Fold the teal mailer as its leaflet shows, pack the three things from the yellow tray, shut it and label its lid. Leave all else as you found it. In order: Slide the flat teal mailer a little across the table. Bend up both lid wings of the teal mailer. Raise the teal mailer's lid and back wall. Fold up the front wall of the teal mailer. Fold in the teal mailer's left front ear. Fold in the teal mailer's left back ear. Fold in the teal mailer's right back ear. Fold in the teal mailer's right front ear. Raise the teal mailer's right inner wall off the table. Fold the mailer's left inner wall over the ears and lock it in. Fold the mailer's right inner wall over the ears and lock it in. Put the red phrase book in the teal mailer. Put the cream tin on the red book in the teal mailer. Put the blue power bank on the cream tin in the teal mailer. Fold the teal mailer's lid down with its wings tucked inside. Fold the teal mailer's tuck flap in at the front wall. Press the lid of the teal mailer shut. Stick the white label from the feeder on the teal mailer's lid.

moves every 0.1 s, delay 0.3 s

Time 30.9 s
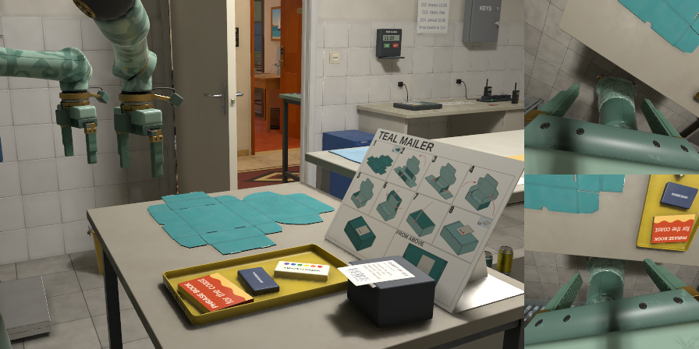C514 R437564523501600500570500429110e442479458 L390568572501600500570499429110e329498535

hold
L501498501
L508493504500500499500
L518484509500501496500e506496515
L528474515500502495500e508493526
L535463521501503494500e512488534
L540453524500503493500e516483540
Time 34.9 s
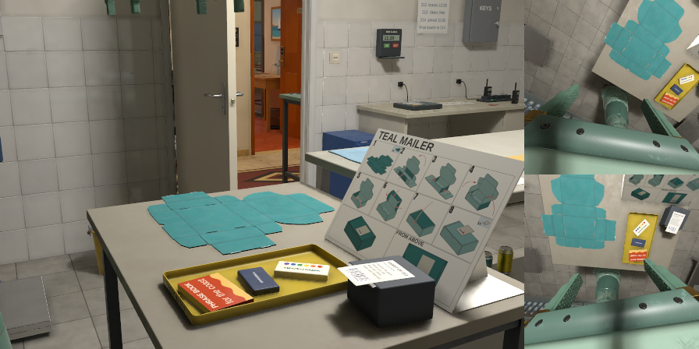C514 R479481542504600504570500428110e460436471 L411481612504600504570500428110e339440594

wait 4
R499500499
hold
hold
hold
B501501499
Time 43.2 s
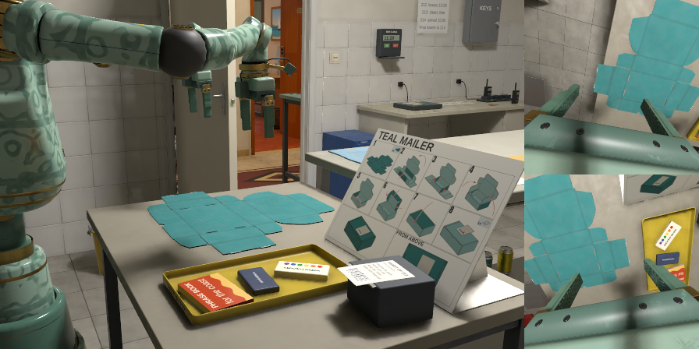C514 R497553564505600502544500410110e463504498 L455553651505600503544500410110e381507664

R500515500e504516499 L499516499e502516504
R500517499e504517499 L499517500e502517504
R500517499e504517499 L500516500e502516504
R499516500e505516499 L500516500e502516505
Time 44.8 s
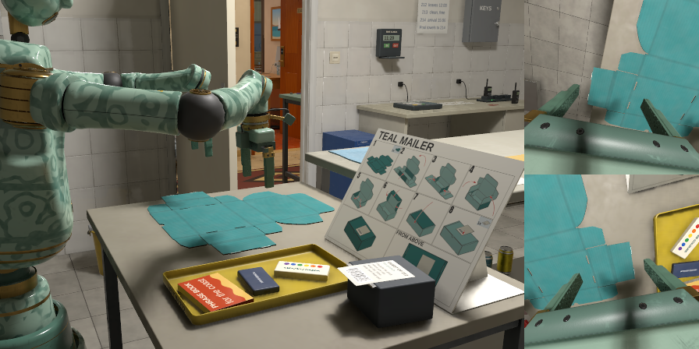C514 R498581564505600502544500410110e471531494 L455581651505600503544500410110e383533673

hold
R497514504500500500460 L501513496500500500460
R495528509 L503527491
R494539512500500499500 L506538488500500499500
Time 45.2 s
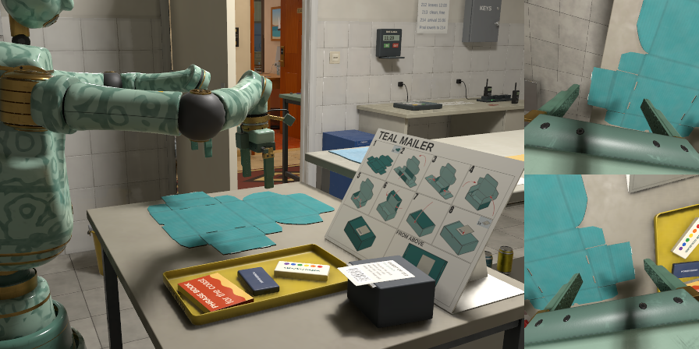C514 R497581564505600502544500410110e471531494 L454581651505600503544500410110e383533673

R494543514501500498500 L507542486
R492546515 L506545484501500498500
R492545514501501499500 L506544485
R494539511501500499500 L505538488
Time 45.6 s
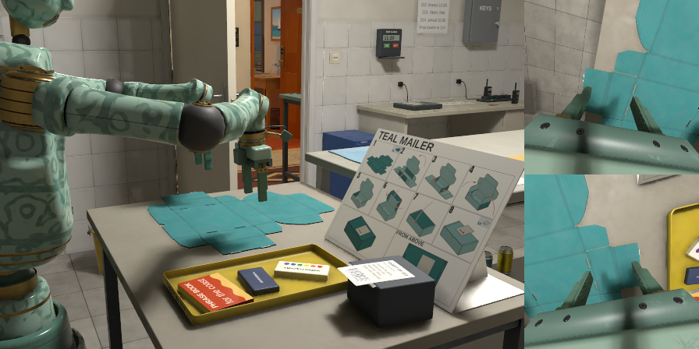C514 R495596569506600502544499410070e470539498 L457595647506600502544499410070e385541670

R496531507501500499500 L503530493
R498522502 L500521497
R499515500 L499514498
R500507500 L500507499
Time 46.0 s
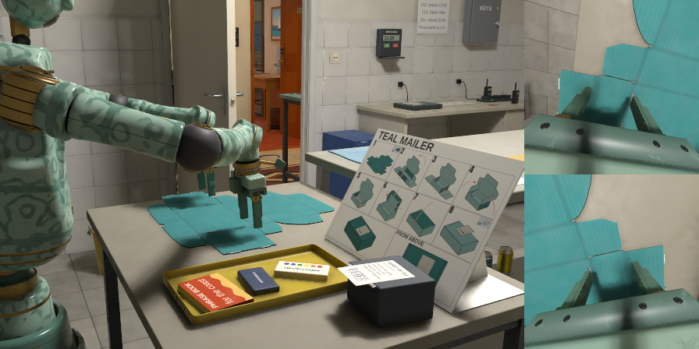C514 R493613573507600503544500410070e468549503 L459612642507600503544500410070e387550665

L500503500
hold
hold
R489503495 L489502495
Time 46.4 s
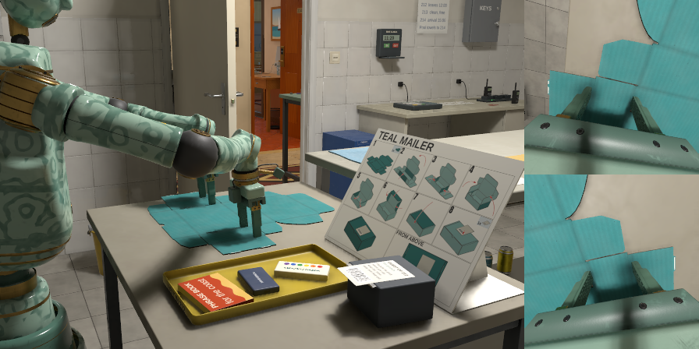C514 R493616574508600504544500410070e467550504 L459615641508600503544499410070e387552664

R478503489 L479502490
R472503486 L473503487
R472503485 L471503486
R472503486 L471503487
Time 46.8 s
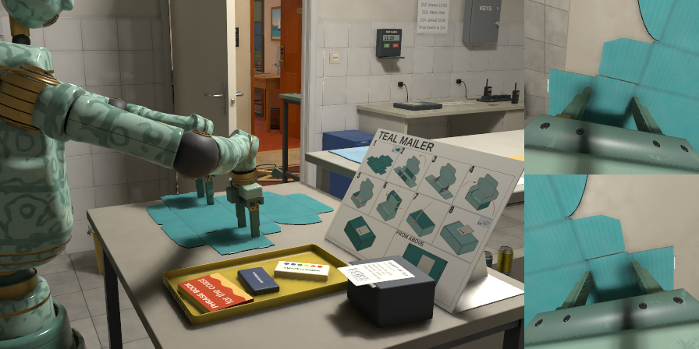C514 R489616572508600504544500410070e467550500 L455615640508600503545499410070e384552666

R472503487 L472503487
R476503489 L476503489
R484501491 L483501493
R496493496 L494493499
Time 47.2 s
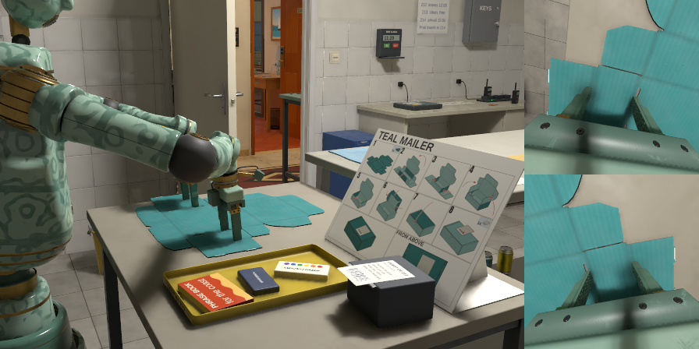C514 R478616567509600504544500410070e467551493 L444615634509600503545499410070e378553670

R508483500 L505483506
R521475503500500500500 L516474515
R532473504 L524473523
R543480506 L531480530
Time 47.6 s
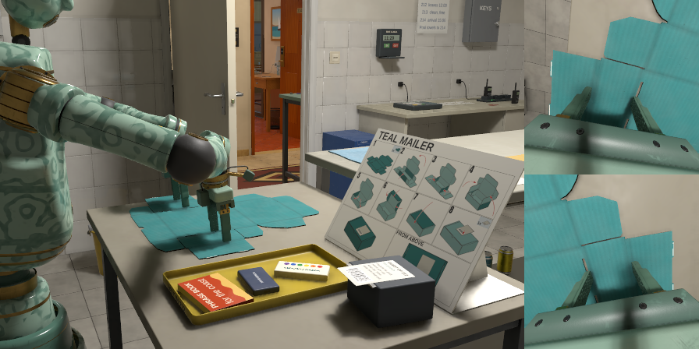C514 R476613565508600504544500410070e467549491 L442612634508600503544499410070e377551672

R549488507 L535488535
R551492507 L537493537
R551493506 L537493537
R545494506 L532494531501500499500
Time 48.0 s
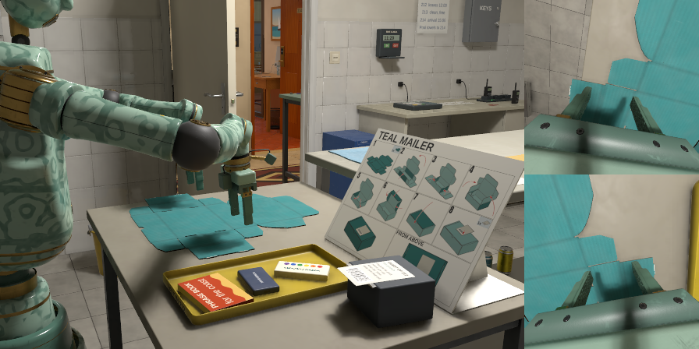C514 R493604567507600504544500410070e469544496 L454604646507600503544500410070e382546670

R535495505 L525495524
R519497502 L514497514
hold
R501499500
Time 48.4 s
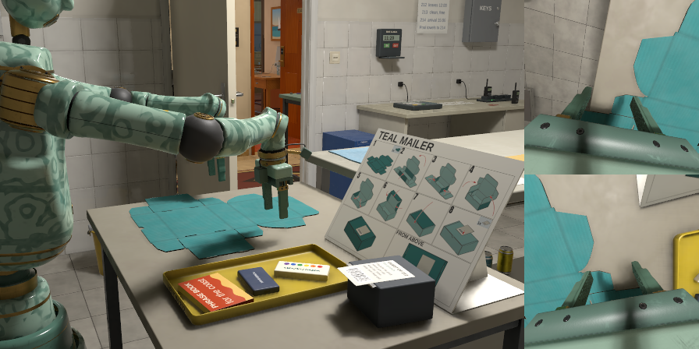C514 R512602570507600503544500410070e469542507 L468601659507600503544500410070e391544663

hold
hold
R499500500
hold
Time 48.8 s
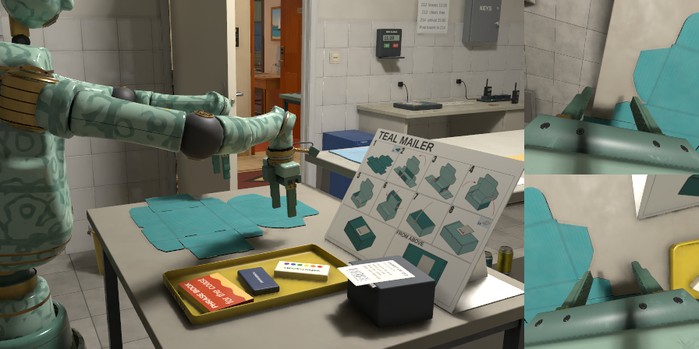C514 R514602570508600503544500410070e469542508 L469601660508600504544500410070e392543663

R499503500e500506500 L500503500e500506499
R500511500e500518500 L500510500e501518500
R500519500e502529499 L500518500e501529502
R500521500500500501500e504532498 L500521500e501532504
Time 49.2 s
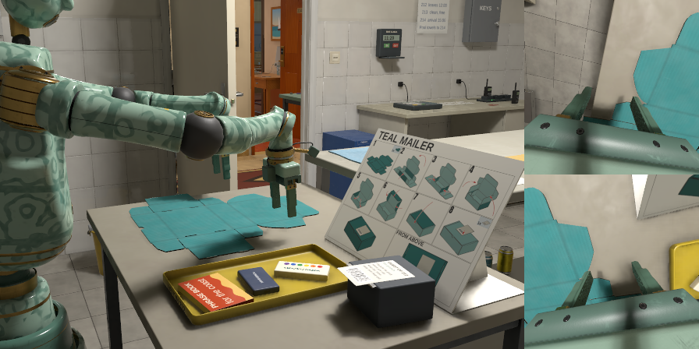C514 R514602570508600504544500410070e469543508 L469602660508600504544500410070e392544663

R500516500e504527497 L500516500e501526505
R500507499500500499500e502517497 L499507500e500516504
R499499499e500507498 L499499500e500506501
hold
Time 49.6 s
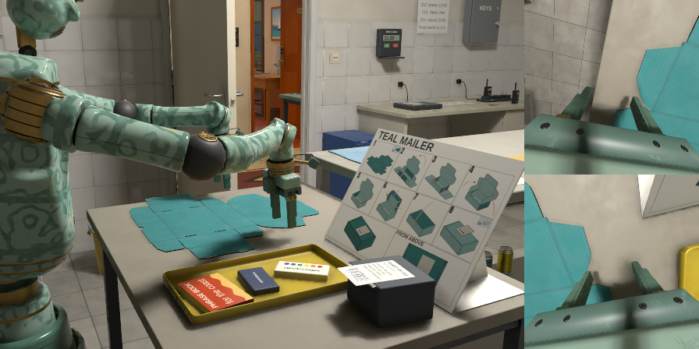C514 R514611570507600503544500410070e470555507 L469610661507600504544500410070e392556664

L499500499
hold
R500500500500500500460 L500500500500500500460
R502501504500500500460 L506500499500501500460
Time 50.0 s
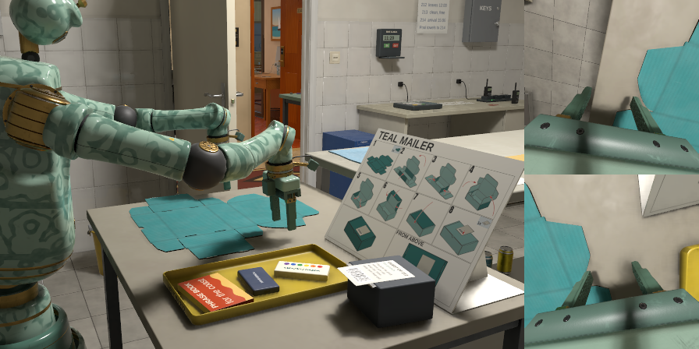C514 R514610570508600504544500410070e470557507 L469610660508600504544500410070e392558664

R507502512499501500460 L515502497501501501460
R509505516498501500463 L521504496502501502500
R508507517497501500500 L523505495502501502500
R505509512 L517507495502501501460
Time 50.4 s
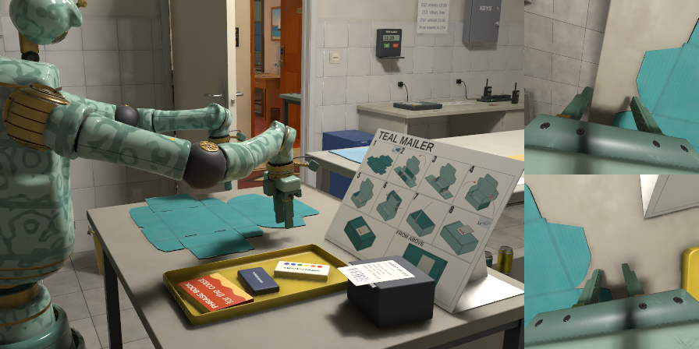C514 R515611572508600503543499410028e470557511 L472610660507600504544500410070e396557661

R501510506 L508510496501501500469
R500510502 L502511498
R499510501 L500511499
R499507500 L500508500
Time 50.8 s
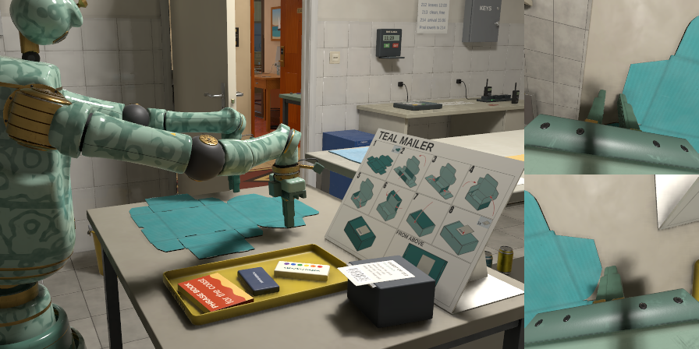C514 R517615577507600500542497410000e468557521 L479614658504600506542503409000e404556652

L500504500
hold
hold
R497504504 L502504495
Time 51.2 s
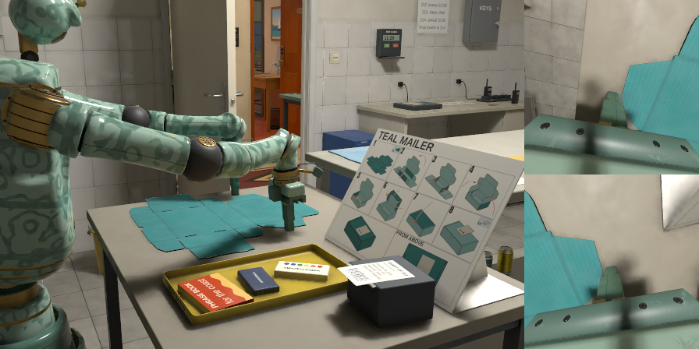C514 R517617577508600500542497410000e468557521 L479616658505600506542503409000e404557650

R495504508 L504504491
R494502510 L505503490
R496501507 L504501492
R498499504 L502499495
R498497504 L502497495499500499500
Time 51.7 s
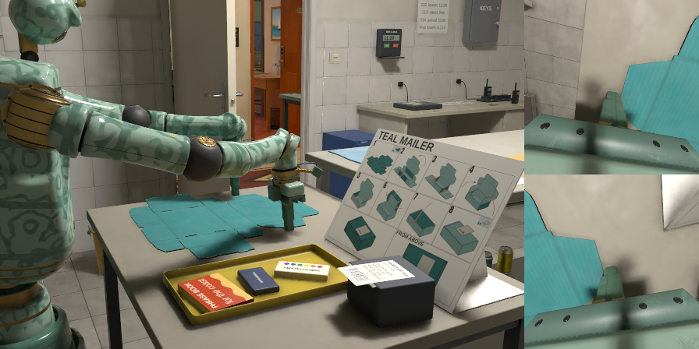C514 R517617579508600499542496410000e467557523 L480616657504600507542504409000e405556649

R497492505 L502492494
R496487506 L502487493
R495486507 L503486492
R495486508 L504487491
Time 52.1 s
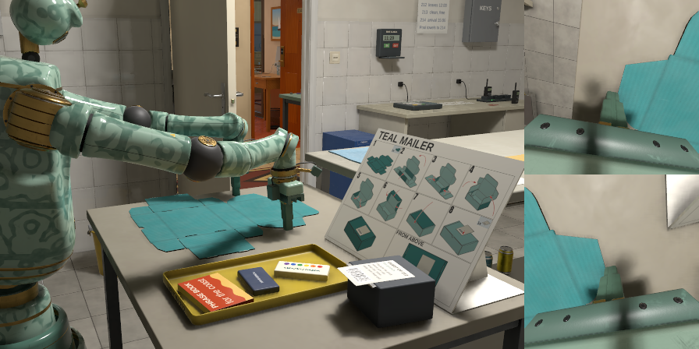C514 R517616579508600499542495409000e468557523 L480616657504600507543505410000e405556650

R495487509 L504487490
R495489509 L504489490
R498497502 L500498498
R502506494 L496506506
